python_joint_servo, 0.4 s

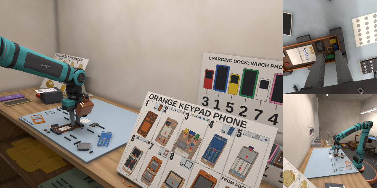R joints -10 -10 123 0 67 103, 519 80 39, 0 0 -100, 100 -5 0, 19. Base. Camera -113 -776 496, 77 57 -28, 61 -79 5
arm.servo_j([-0.173, -0.178, 2.145, -0.001, 1.171, 1.798])
arm.gripper.move(0.019)
base.move(0.000, 0.000, 0.000)

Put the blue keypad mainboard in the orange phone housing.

arm.servo_j([-0.174, -0.179, 2.142, -0.001, 1.176, 1.799])
arm.gripper.move(0.016)
